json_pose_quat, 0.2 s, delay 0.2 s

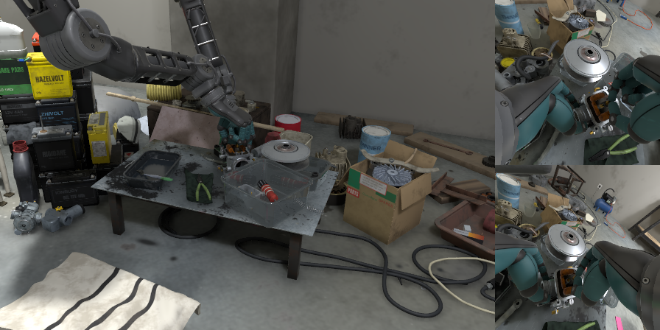R 488 11 101, 1 0 -100, 94 -34 1, 0, tips 17 37 106, 19 53 108, 7 44 68, -10 41 60. L 477 64 58, -28 -70 -66, -89 -8 46, 18, tips 16 -23 124, 16 -68 125, 6 -44 69, -10 -41 61. Base. Camera 460 -1126 639, 4 89 -46, 100 -4 2
{"right": {"position": [0.488, 0.011, 0.101], "rotation": [0.005, 0.818, 0.576, 0.003], "gripper": 0.000, "thumb": [0.017, 0.037, 0.106], "index": [0.019, 0.053, 0.108], "middle": [0.007, 0.044, 0.068], "ring": [-0.010, 0.041, 0.060]}, "left": {"position": [0.477, 0.064, 0.058], "rotation": [0.396, 0.726, -0.551, 0.108], "gripper": 0.018, "thumb": [0.016, -0.023, 0.124], "index": [0.016, -0.068, 0.125], "middle": [0.006, -0.044, 0.069], "ring": [-0.010, -0.041, 0.061]}, "base": [0.000, 0.000, 0.000]}

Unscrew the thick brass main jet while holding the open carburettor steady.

{"right": {"position": [0.485, 0.013, 0.094], "rotation": [0.003, 0.718, 0.696, -0.001], "thumb": [0.020, 0.055, 0.095], "index": [0.023, 0.036, 0.096], "middle": [0.007, 0.044, 0.064], "ring": [-0.010, 0.042, 0.058]}, "left": {"position": [0.477, 0.065, 0.058], "gripper": 0.003, "thumb": [0.016, -0.027, 0.124], "index": [0.016, -0.065, 0.124]}}
